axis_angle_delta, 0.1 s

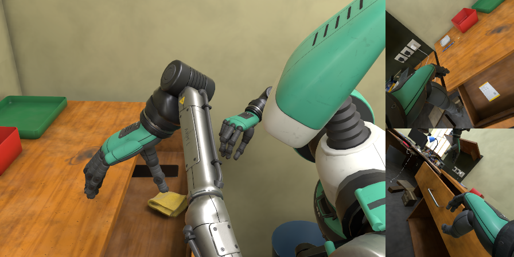R 349 -328 108, 34 39 -86, 56 65 52, 40, tips 15 19 124, 24 74 126, 6 74 125, -10 40 66, -21 39 60. L 548 84 286, 0 0 -100, -100 0 0, 96, tips 15 12 123, 21 -106 124, 4 -106 125, -13 -107 122, -28 -104 102. Camera 405 631 684, 5 -89 -46, -100 -6 0

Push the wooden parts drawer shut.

right position: 1.8 -0.1 -1.1; rotation: 0.53 -0.46 -0.71 3.3; gripper: 4.1; thumb: 0.0 0.0 0.0; index: 0.0 0.0 0.0; middle: 0.0 0.0 0.0; ring: 0.0 0.0 0.0; little: 0.0 0.0 0.0
left position: 0.0 0.0 0.0
